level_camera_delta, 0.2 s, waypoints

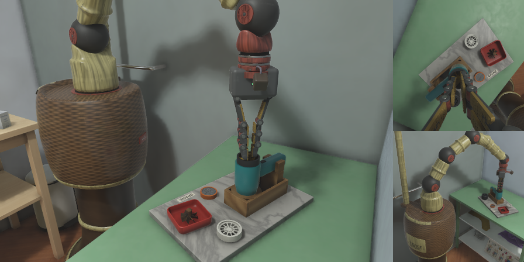R 114 268 575, 0 100 -1, -100 0 -1, 9. Camera 432, -1 36 93, 100 2 0

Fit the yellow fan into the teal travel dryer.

R500498500500500500492
